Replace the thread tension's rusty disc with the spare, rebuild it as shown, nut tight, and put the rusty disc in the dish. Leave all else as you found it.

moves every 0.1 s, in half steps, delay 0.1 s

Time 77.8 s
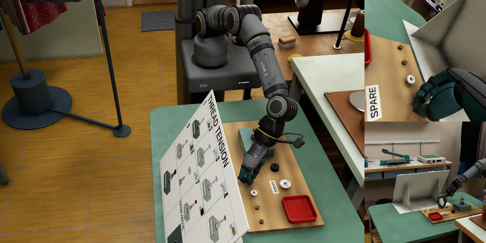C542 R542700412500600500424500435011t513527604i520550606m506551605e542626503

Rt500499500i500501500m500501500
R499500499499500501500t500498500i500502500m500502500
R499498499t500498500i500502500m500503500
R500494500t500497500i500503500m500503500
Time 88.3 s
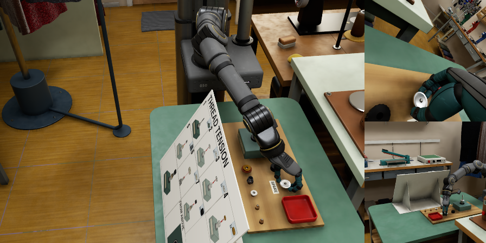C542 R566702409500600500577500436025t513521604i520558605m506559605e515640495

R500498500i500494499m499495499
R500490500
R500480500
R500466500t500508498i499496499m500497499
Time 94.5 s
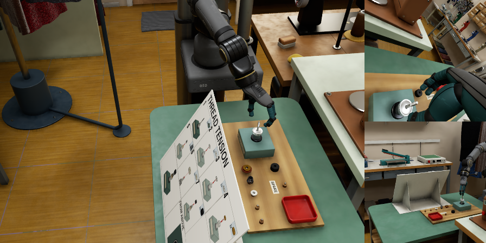C542 R551675448500600500571500429043t512511605i519568606m505566605e496602530

Rt501482498i495517497m500477466
Rt501487497i496510497m501487473
Rt500493498m500496485
Rm501498494
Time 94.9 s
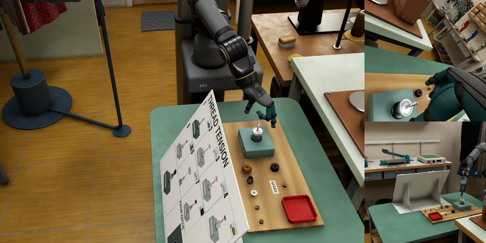C542 R551675448500600500571500429057t513493604i514587604m505538571e496602530

Rm500500495
hold
R497498494500512500500t500508501i499492500
R493496485500540500500t500512497i499484492
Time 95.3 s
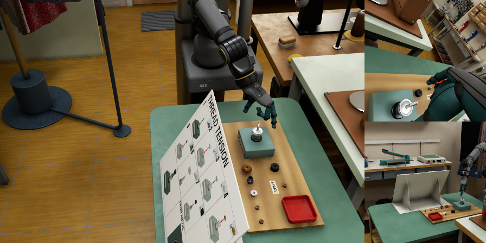C542 R551675448500600500571500429061t512489603i513589604m505537563e496602530

R485498469500568500500t500515491i500483488
R478506448500588500500t500513487i501489488
R470516430499598499500t500510490i501492494
R464528416499600499500t500508494i500497498
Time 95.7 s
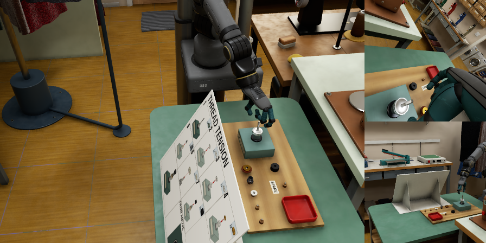C542 R549676445500600501548501413034t513506596i513569593m505537562e506598531

R463542415497602500500t500503498i500496500
R464558416496602502500t500504499
R467570424496604504500i500498499e583550424
R473578438496604504500t500501500i500499500
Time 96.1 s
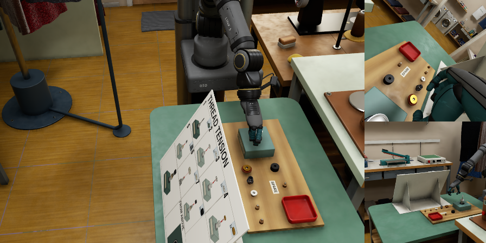C542 R544682432502600502496502400025t513513591i513564592m505537562e520599524

R479578455496604504500i500499500
R488570472496602504500t500502500i500496500m500500499
R494554486497590503500t501501500i500501500m501500500
R497534494499562504500i500501500
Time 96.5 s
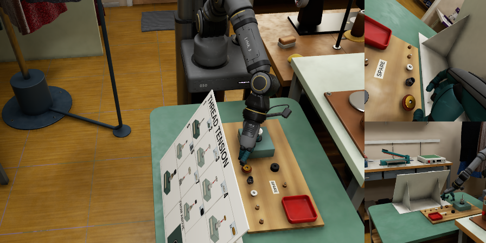C542 R541694424502600501444502417023t513514591i514562591m505537562e531609513

Rm500500501
Ri500501500
R499502501500504500500
hold
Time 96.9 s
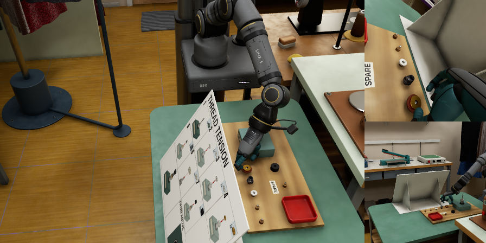C542 R540698423500600500424500435022t514515591i514563591m505537563e536615509

hold
R500512500t500505500i500496500
R500524500i500495500
R500526500
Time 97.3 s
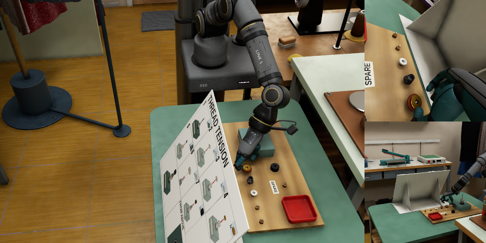C542 R540699423501600500424500435019t514517591i514562591m505537563e536615509

R500522500i500495500
Rt500502500i500495500
Ri501495500
Rt501502500i501495500
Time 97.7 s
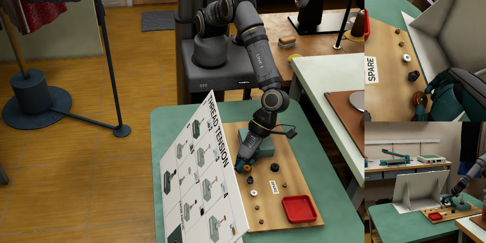C542 R541703423500600500424500435013t514521591i514556591m505537563e537617507

Rt501503500i501495500
Rt501503500i500497500
Rt500500499i500499499m500500499
Rt500502498i500497498m500500497
hold
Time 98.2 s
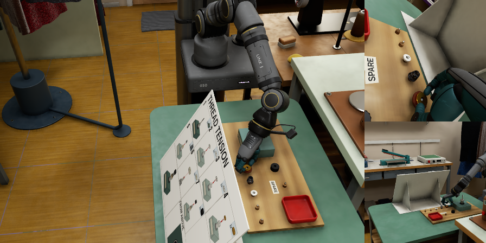C542 R541703423501600500424500435010t514522591i515553592m505537563e537617507

R500494500t500504499i501496499m500500497
R499486499m500500497
R499474499t500503499i501495498
R499462501m500500497
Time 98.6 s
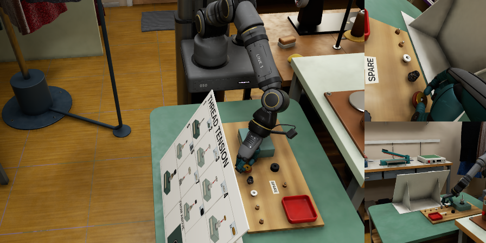C542 R541702423501600500424500435009t514523591i515553592m505537559e537616508

R500450506
R503440511
R511426527m500500498
R518416545
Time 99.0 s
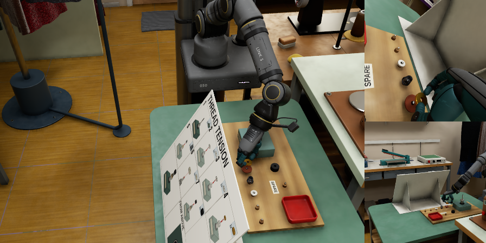C542 R541695424501600500424500435009t514523591i515553592m505537556e536613510

R527416567501502501500
R533422584
R536438592
R536454595
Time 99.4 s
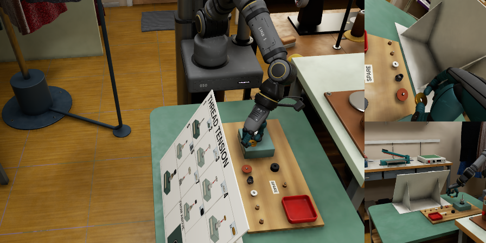C542 R544683432500600500424500435009t514523591i515553592m505537554e536605519

R530474581
R526492563
R515502539
hold
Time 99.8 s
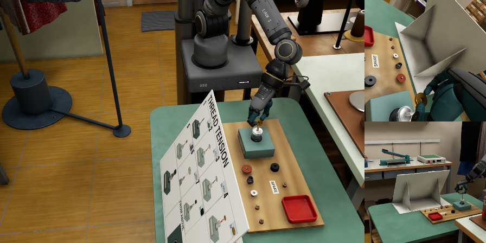C542 R550677446500600500424500436009t514523591i515553592m505537554e535598529

hold
hold
hold
R499500499
R496504499
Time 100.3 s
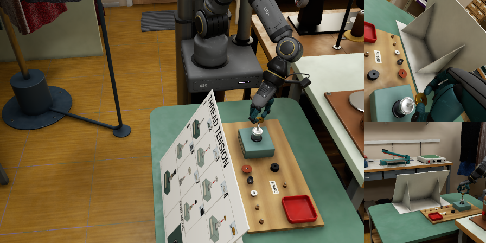C542 R551678448500600500423500436009t514523591i515553592m505537554e535597530

R496508499
R497516500
R499524499499500499500
R500532500
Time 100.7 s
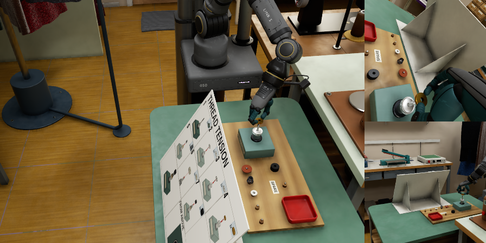C542 R550679448500600500423500436009t514523591i515553592m505537554e535598529

R499536499
R499538499
R499534499
R499526499
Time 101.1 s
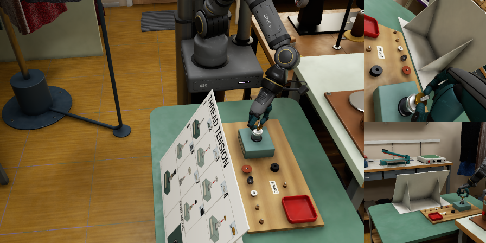C542 R551685448500600500423500436009t514523591i515553592m505537554e536599528

R499516501
hold
hold
hold
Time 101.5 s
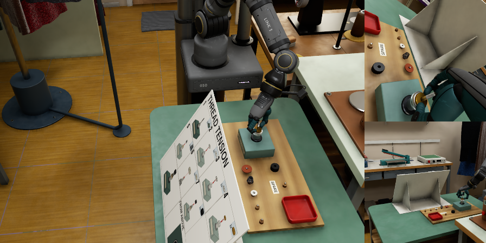C542 R551688448500600500423500436009t514523591i515553592m505537554e537600527

Rt500502499i501496499
R500498500501500501500t500501500i500499500
Rt500499500i500501500
R501496499t500498500
R499484499t500497500i500502500
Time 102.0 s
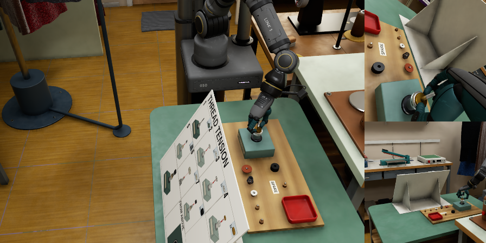C542 R551688448500600500423500436009t514523591i515553592m505537554e537600526

R499468499t500497500i500503500
R499448499t499494500i499507500m500500502
R499438499t499494500i499508499m500500505
R500450500t499496500m500500505
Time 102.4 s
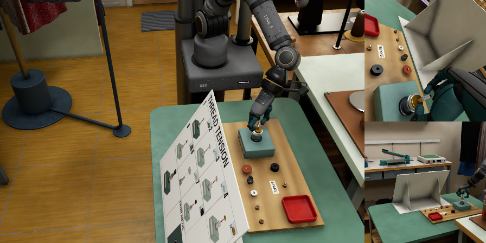C542 R551684448500600500423500436015t514519591i515557592m505537555e536599528

Rm500500505
R500486500i499501500
Rm500500502
hold
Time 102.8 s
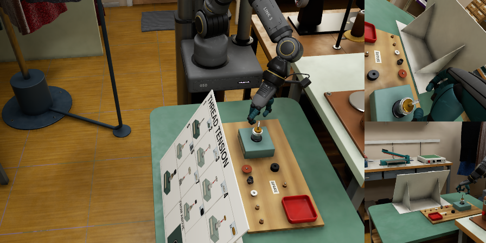C542 R551678448500600500423500436022t513515591i514563591m505537561e535597530

Rm500500501
hold
Rt500499503i500503505m500500504
Rt501492510i501511512m499503519
Rt501483513i503520513m499522537
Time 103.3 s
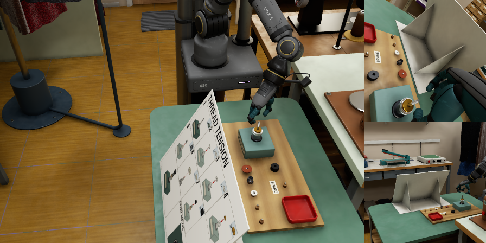C542 R551677448500600500423500436024t513514593i513565595m505536564e535597530

Rt500477509i504520507m500544538
Rt500483503i505510502m501548523
Rt499491500i504505499m501532506
Rt499496499m501516499
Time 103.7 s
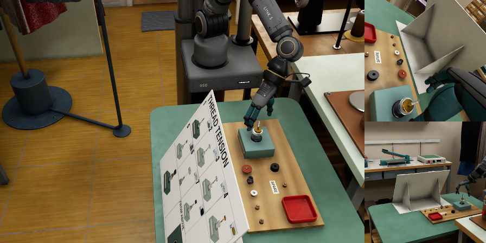C542 R551677448500600500423500436079t514492604i518587605m505580606e535597530

hold
R497498497t499503501i501498500m500496500
R497494492t500509501i501493500m500489500
R494490480t500512501i501491500m500487501
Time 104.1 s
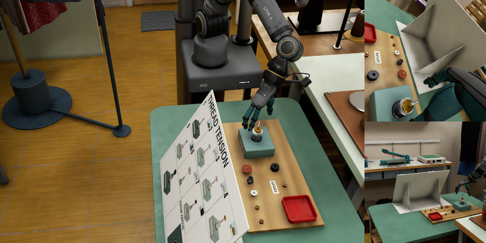C542 R551677448500600500423500436080t513491604i520584606m505586605e535597530

R491490463t500512500i500493499m500487500
R486494448t500510500i500492499m500488500
R480502431t500511500i500490500m500488500e497528453
R477510420t500511500i500489500m500495500
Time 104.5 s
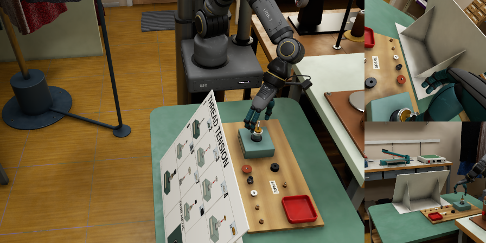C542 R550676443500600501423500436053t513506605i520573605m505569605e536599527

R477520414t500504500i500495500m500496500
R477526411t500503500i500496500m500498500
R477534414t500499500i500499500m500499500
R475540416t500504499i500496499m500498499
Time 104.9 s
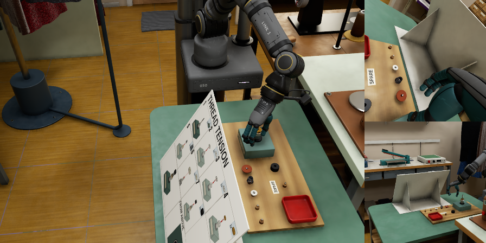C542 R546679429500600501423500436039t513513605i520565606m505564605e536605518

R477548420t500502500i500499500m500499500
R480554428t500502500i500498500m500499500
R484558441t500506500i500497500m500497500
R488558455t500501500i500501500m500501500
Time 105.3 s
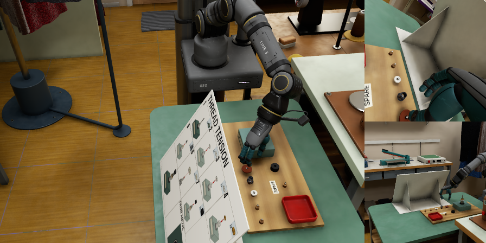C542 R543686417500600501423500436035t513515605i520562605m505563605e537616508

R491552472i500501500m500501500
R495542485i500502500
R497528494
hold
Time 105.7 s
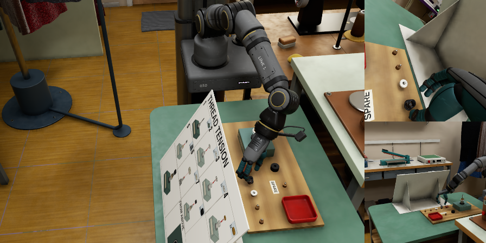C542 R542694413500600501423500436034t513516604i520563605m505563605e537624503

hold
hold
hold
hold
R500516500499500499500t500506500i500495500m500495500
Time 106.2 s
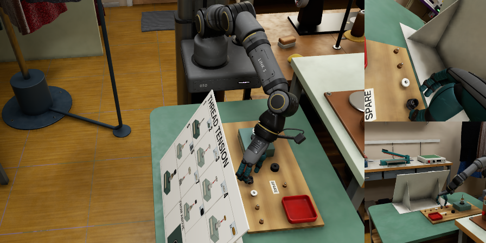C542 R542696412500600500423500436035t513516604i520563605m505563605e537624503

R501532499t500511500i500489500m500489500
R500538500t500504500i500499500m500499500
R499530499t500508498i499497499m500497499
R499516499t500503500i500496500m500496500
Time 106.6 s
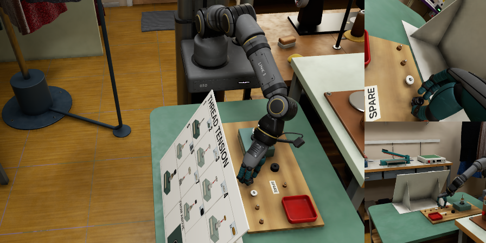C542 R542700412500600500423500436022t513523605i520557605m505558605e538626502

Rt500501500i500498500m500498500
Rt500503499i500497499m500498499
Rt501509497i499495498m500495498
Rt501510498
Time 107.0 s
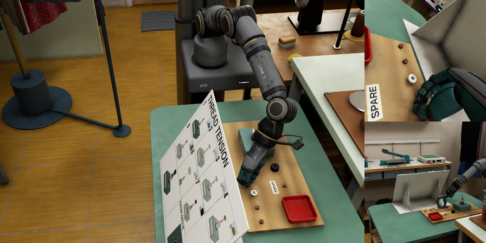C542 R542701412500600500423500436015t513526604i520554605m505554604e538627501

hold
Rt500508498i500497500
hold
R499492501i500496499m500496499
R499482501
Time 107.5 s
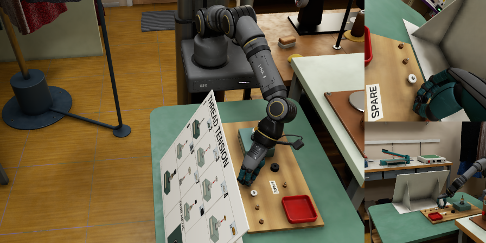C542 R542701412500600500423500436012t513528604i520552605m505553604e538627502

R497468500
R499454501
R502438507
R505424521
